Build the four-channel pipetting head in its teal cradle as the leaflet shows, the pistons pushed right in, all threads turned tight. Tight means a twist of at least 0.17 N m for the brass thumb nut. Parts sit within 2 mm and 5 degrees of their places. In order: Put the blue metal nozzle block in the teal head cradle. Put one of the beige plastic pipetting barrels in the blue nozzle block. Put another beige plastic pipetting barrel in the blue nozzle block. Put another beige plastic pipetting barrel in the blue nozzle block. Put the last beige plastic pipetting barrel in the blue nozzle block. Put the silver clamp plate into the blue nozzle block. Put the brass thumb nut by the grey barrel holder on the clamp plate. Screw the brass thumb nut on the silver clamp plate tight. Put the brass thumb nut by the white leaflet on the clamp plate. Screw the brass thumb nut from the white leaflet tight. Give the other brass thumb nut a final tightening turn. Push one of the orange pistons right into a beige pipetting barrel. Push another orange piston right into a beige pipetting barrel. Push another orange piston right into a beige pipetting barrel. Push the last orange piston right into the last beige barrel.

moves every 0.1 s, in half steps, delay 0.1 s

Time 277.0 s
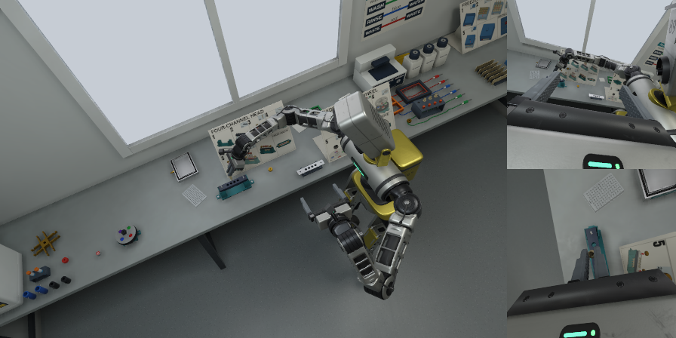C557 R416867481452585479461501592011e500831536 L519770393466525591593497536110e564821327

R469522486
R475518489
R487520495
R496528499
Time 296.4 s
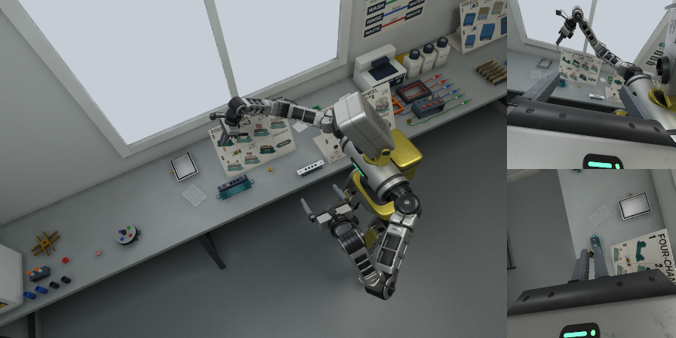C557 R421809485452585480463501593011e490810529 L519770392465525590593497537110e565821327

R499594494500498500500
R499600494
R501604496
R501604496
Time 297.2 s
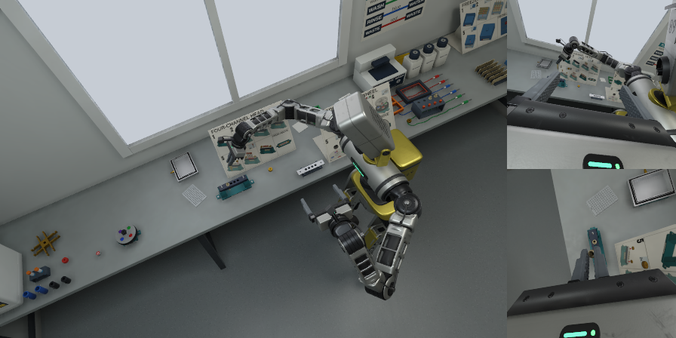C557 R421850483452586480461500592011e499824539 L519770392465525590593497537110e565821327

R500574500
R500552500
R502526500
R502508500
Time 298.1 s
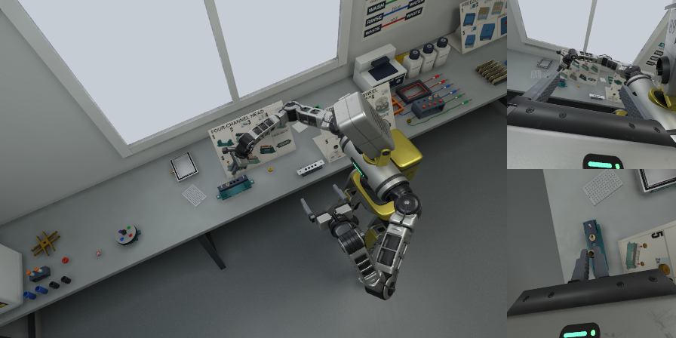C557 R421867482452585480461500592011e502829540 L519770392465525590593497537110e565821327

R469522486
R476518491500498502500
R487522495
R496528499
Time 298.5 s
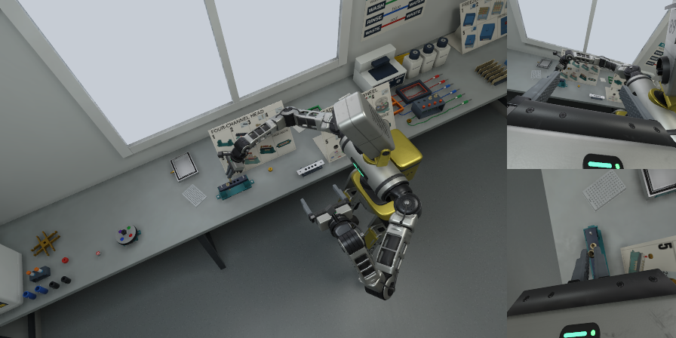C557 R415872480452585479460500592011e498832535 L519770392465525590593497537110e565821327

R500536500
R500538500
R500538500
R500532500
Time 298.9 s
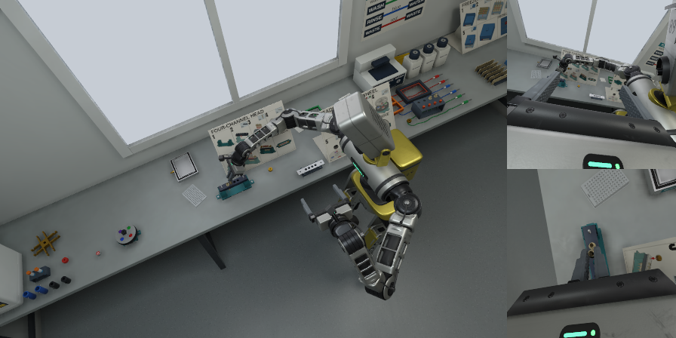C557 R414880480452585479460500592011e499835534 L519770392465525590593497537110e565821327

R500518500
hold
hold
R500510500
R500522500
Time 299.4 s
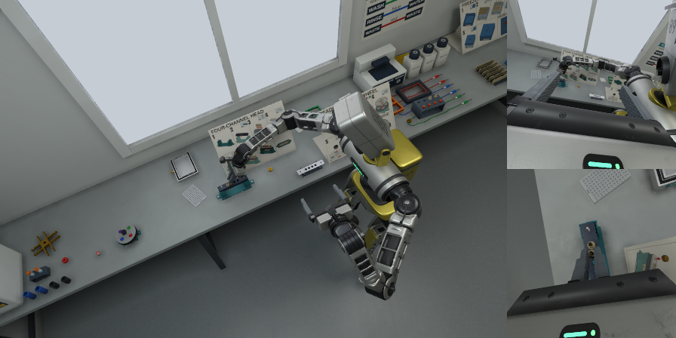C557 R414883480452585479460500592011e499836533 L519770392465525590593497537110e565821327

R502526500
R500520500
hold
R500504502500502500512
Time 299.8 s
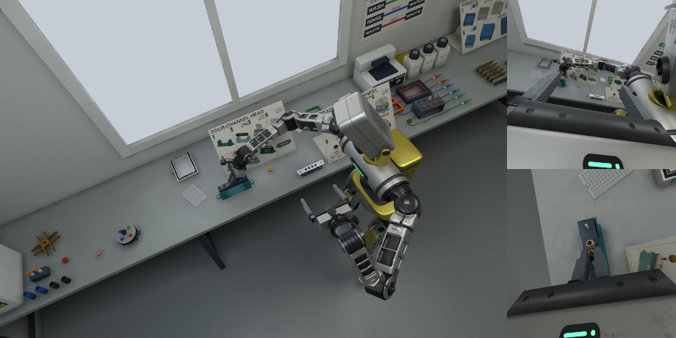C557 R414887480452585479460500592011e500838533 L519770392465525590593497537110e565821327

hold
R500500500
hold
hold
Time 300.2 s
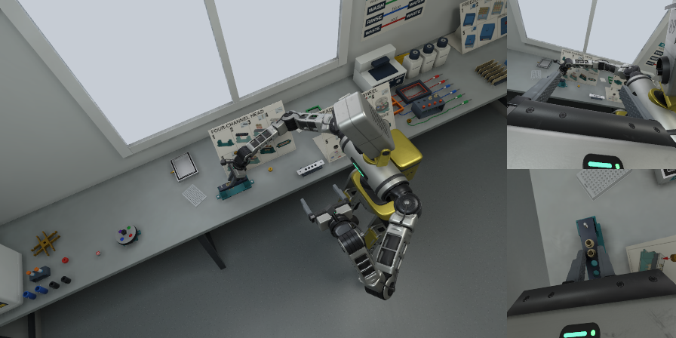C557 R414888480452585480461500592023e500838533 L519770392465525590593497537110e565821327

hold
R502468500
R504434499
R511410502
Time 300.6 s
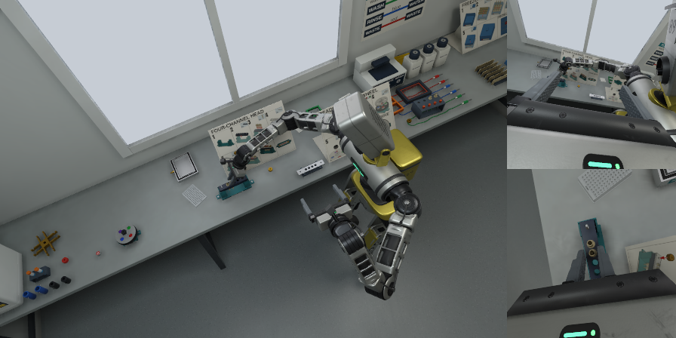C557 R415883480452585480461500592023e500837533 L519770392465525590593497537110e565821327

R520404500
R527402501
R529404500
R531404500
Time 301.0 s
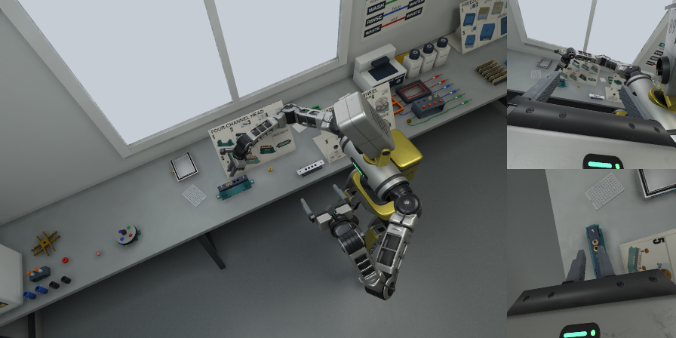C557 R419863480452585480461500592023e499830537 L519770392465525590593497537110e565821327

R531404500
R531404500
R533404499
R533406499
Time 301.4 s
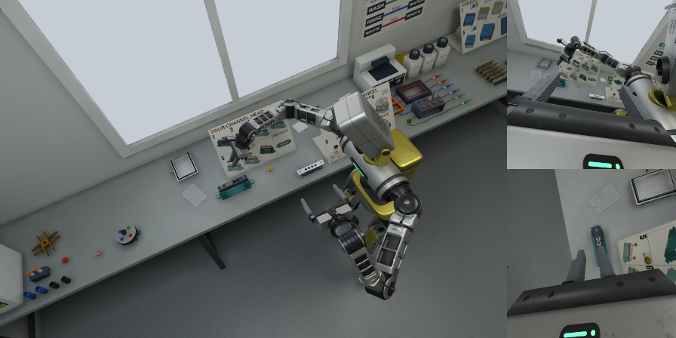C557 R425845480452585480461500592023e499823539 L519770392465525590593497537110e565821327

R531414500
R525434501
R518456500
R510478500
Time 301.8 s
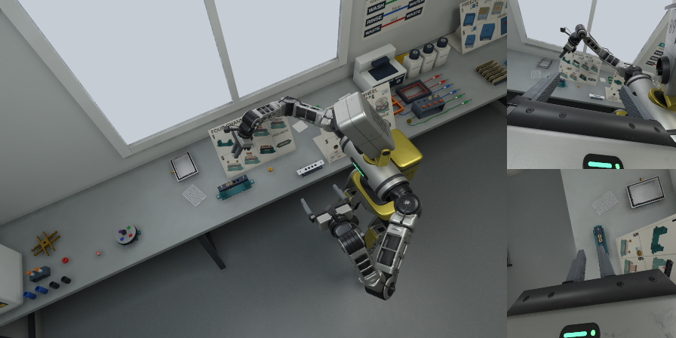C557 R432825480452585480461500592023e497818539 L519770392465525590593497537110e565821327

hold
hold
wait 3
R498502498
hold
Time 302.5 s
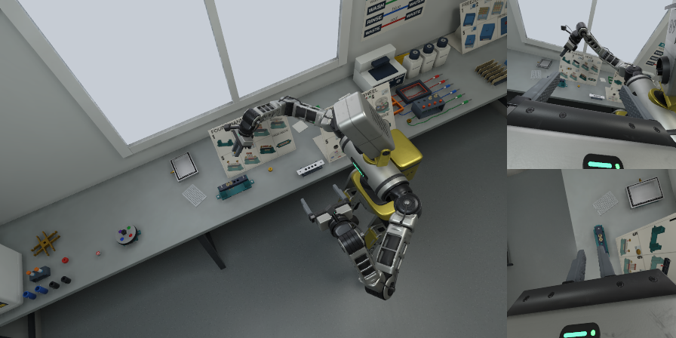C557 R433824480452585480461500592023e496817538 L519770392465525590593497537110e565821327

hold
hold
B500500498
B498500494
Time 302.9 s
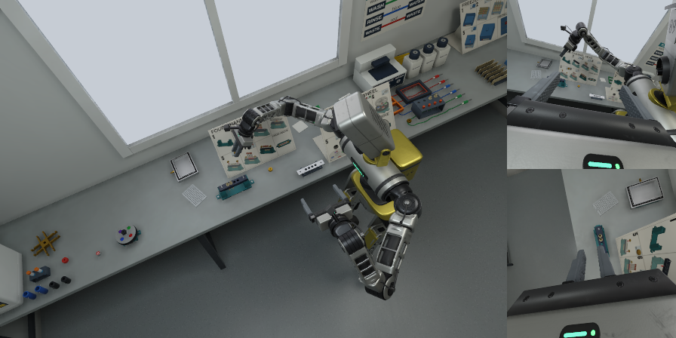C557 R433824480452585480461500592023e496817538 L519770392465525590593497537110e565821327

B497500488
B495500481
B493500474
R500500502 B492500467
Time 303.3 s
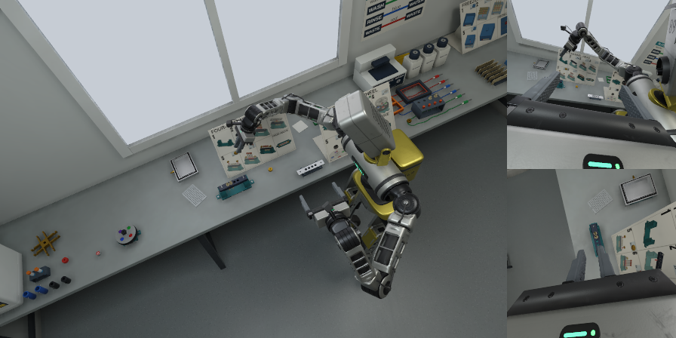C557 R436824487451585482465500594023e501817542 L518770396469525592594497533110e562821328

R503500504 L500500502 B490500461
B489501455
R500500502 B487501450
B486501444
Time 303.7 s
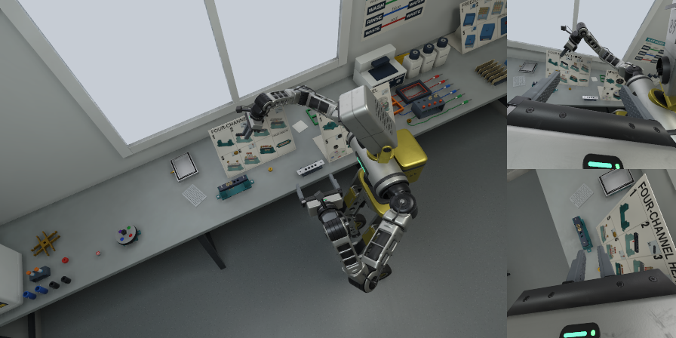C557 R446824508449585488477500597023e516817553 L516770407481525595598497521110e553821334

R500500502 B485501439
B484501435
L500500502 B483501431
B482501427
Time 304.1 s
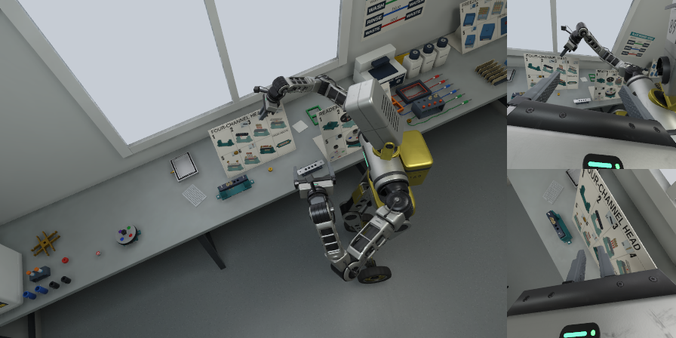C557 R466824535448585498495500600023e542817566 L516770423499525597600497502110e539821344

B481501423
B480501421
B479502419
R502500500 B479502417
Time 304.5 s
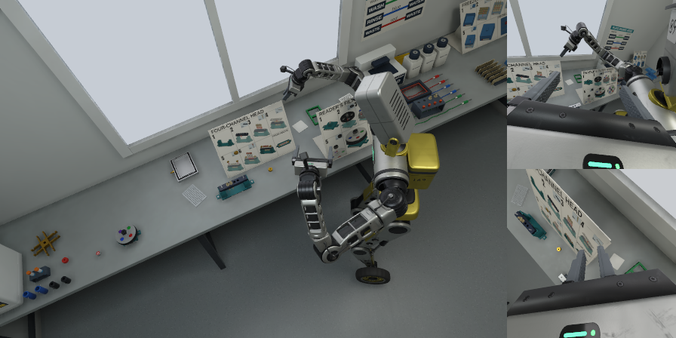C557 R498824564449585510519500598023e578817576 L521770444521525594598497479110e525821361

B479502415
B479501415
B479501415
B479502415
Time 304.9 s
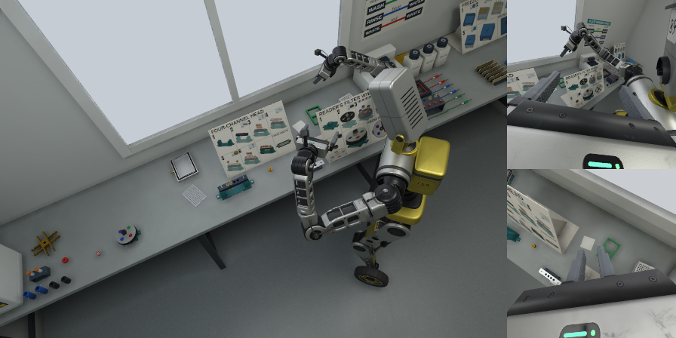C557 R534824584452585521540500592023e620817577 L529770461542525587591497458110e514821382

R500498500 B479502416
B479502418
B480501420
B481501422
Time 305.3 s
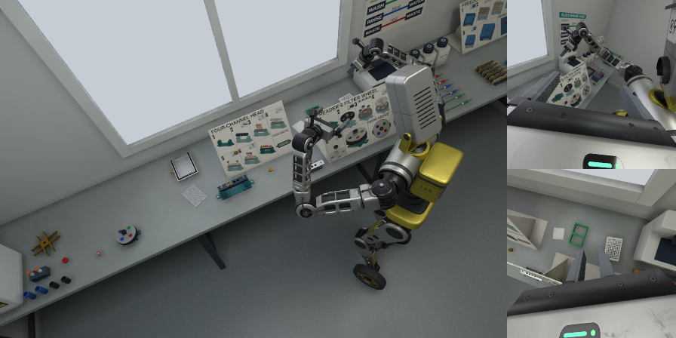C557 R584824596460585533564500577023e661817568 L545770480564525572575497434110e508821406

B481501425
B482501428
B483501432
B484501437
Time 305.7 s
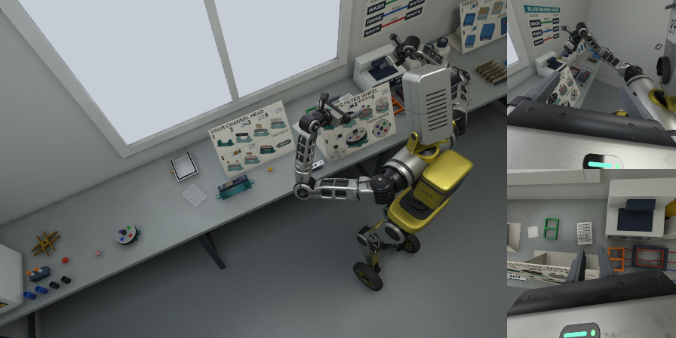C557 R625824596468585542580500561023e694817551 L561770491579525556559497419110e509821428

R498502500 L498500500 B485501442
B487501447
R498500500 B488501453
L498500500 B490500458
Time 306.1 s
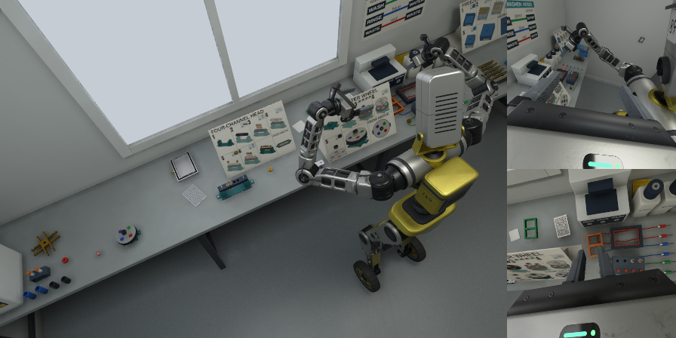C557 R656824590476585546589500546023e717817533 L575770497587525542544497410110e513821444

B491500464
B493500471
R498500500 L498500498 B494500477
B496500484
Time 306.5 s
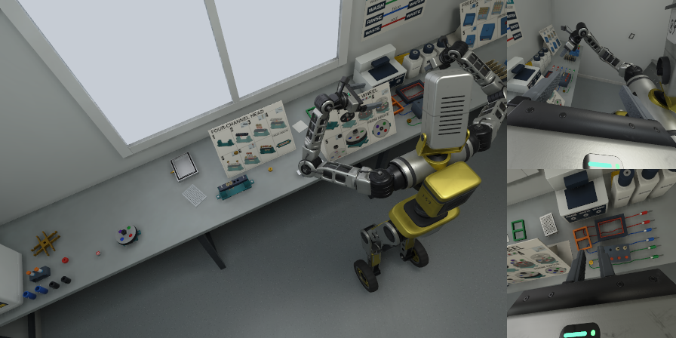C557 R673824584481585549593500537023e729817520 L583770500591525533535497406110e517821454

R496500501 B498500490
hold
hold
hold
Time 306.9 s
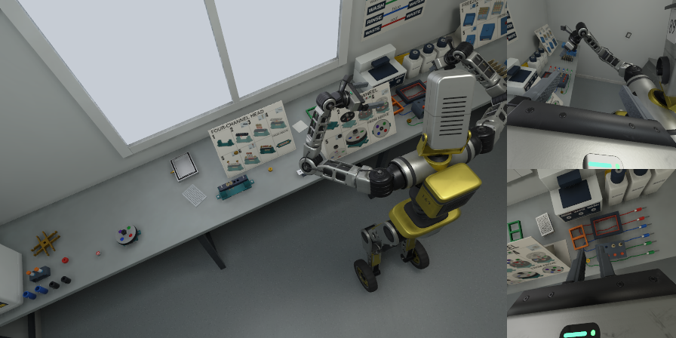C557 R677824582482585549594500534023e732817516 L585770500592525531532497405110e518821457

hold
R509532506500510500500
R521566514500518500503
R529586521500524500500
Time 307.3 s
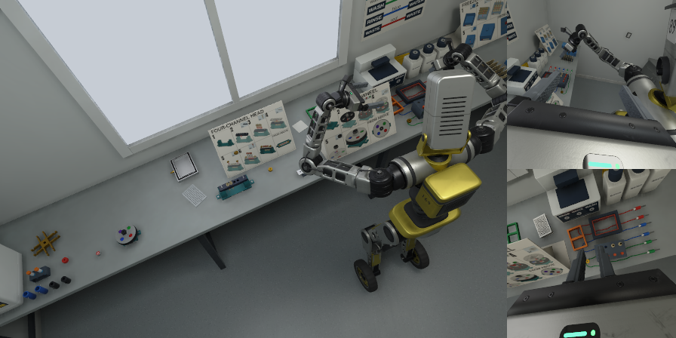C557 R678828583484585550595500530023e733818515 L585770500592525531532497405110e518821457

R531592522500526500500
R531596520500528500500
R531598520500528500500
R533598520500528500500
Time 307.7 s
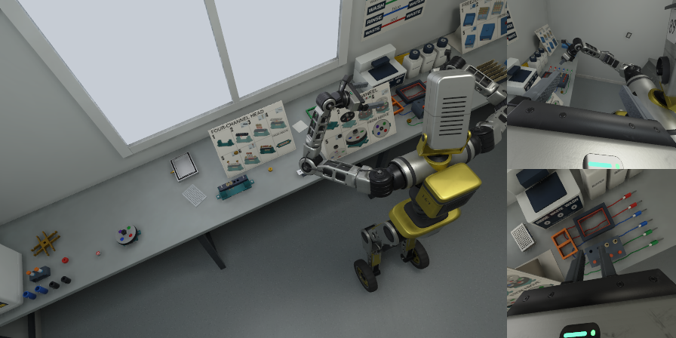C557 R685848587494585552599500511026e736822511 L585770500592525531532497405110e518821457

R531598520500528500500
R529594521500528500500
R526588517500526500500
R521572512500520500500
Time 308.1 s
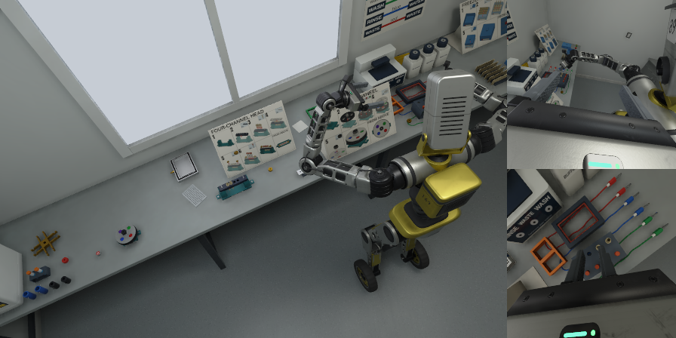C557 R691869592505586551599500490026e736828509 L585770500592525531532497405110e518821457

R514550507500514500500
R507526503
hold
hold
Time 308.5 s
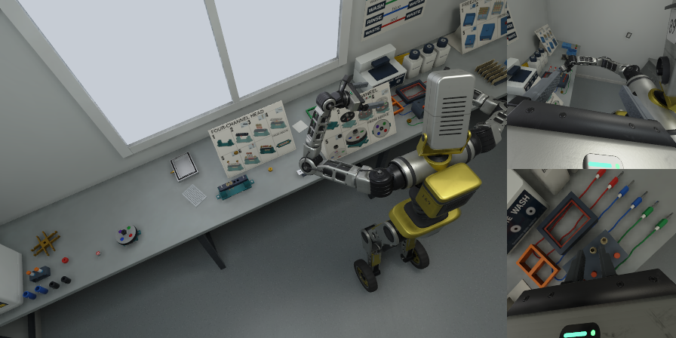C557 R694879593509586551598500481026e734832509 L585770500592525531532497405110e518821457

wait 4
R500498500
hold
hold
hold
R500520508
R501538514500502500500
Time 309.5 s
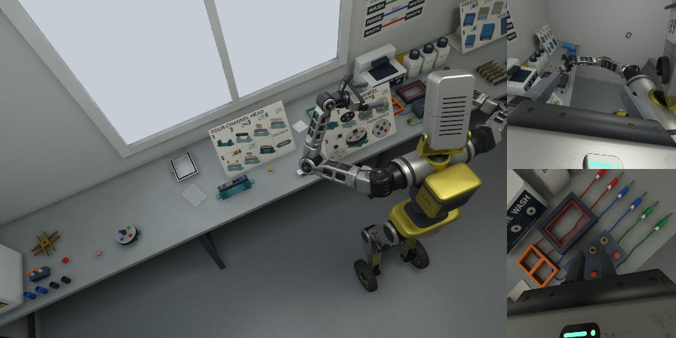C557 R694878593509586551598500482026e734832509 L585770500592525531532497405110e518821457

R500542510
R501534506
R500530502
R500524500
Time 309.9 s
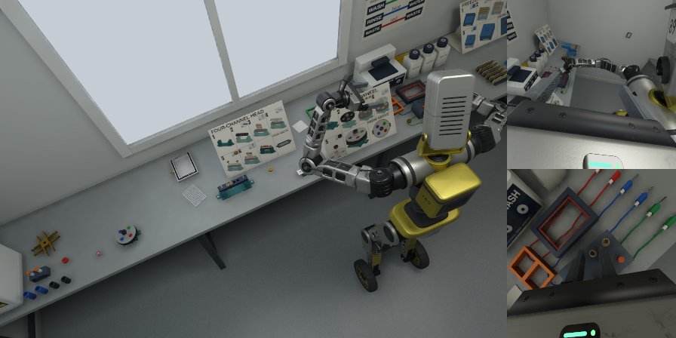C557 R694886595510586551598500481026e732835510 L585770500592525531532497405110e518821457

R500514500
hold
R500502500
hold
